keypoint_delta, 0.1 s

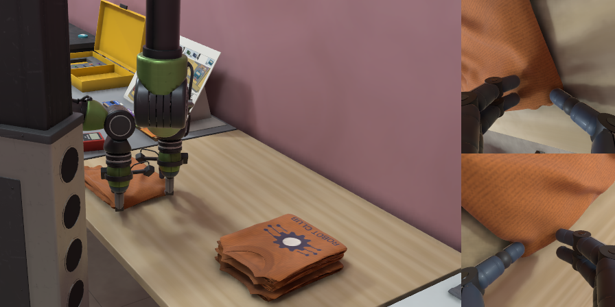R -128 742 1509, -9 85 52, -16 -53 83, 36, tips 0 -24 143, 12 28 146, -12 28 147. L -241 744 1414, -9 85 52, 15 52 -84, 34, tips 0 22 143, 12 -29 147, -12 -28 147. Base. Camera 770, 2 39 92, 100 -6 0

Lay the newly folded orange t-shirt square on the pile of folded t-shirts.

R501507496503514477495487522t500473503i500501501m500500500 L498505500505514474496486521t500529504i500501500m500500500 B500500500
